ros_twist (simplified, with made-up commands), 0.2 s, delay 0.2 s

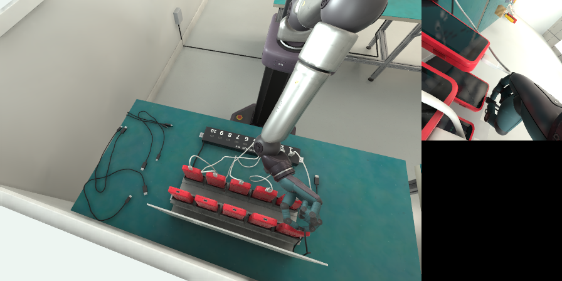R 722 96 207, 99 5 -9, -4 100 3, 2, tips 17 34 107, 18 57 109, 7 45 63, -10 43 56, -22 42 51. Base. Camera 793 -87 754, -42 -18 -89, -29 96 -6

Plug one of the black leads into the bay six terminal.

twist: {linear: {x: -0.005, y: 0.005, z: 0.003}, angular: {x: -0.18, y: -0.15, z: -0.11}}
gripper: {position: 0.000}
thumb: {thumb_x: 0.000, thumb_y: 0.000, thumb_z: 0.000}
index: {index_x: 0.000, index_y: 0.000, index_z: 0.000}
middle: {middle_x: 0.000, middle_y: 0.000, middle_z: 0.000}
ring: {ring_x: 0.000, ring_y: 0.000, ring_z: 0.000}
little: {little_x: 0.000, little_y: 0.000, little_z: 0.000}
cmd_vel: {linear: {x: 0.000, y: 0.000}, angular: {z: 0.00}}
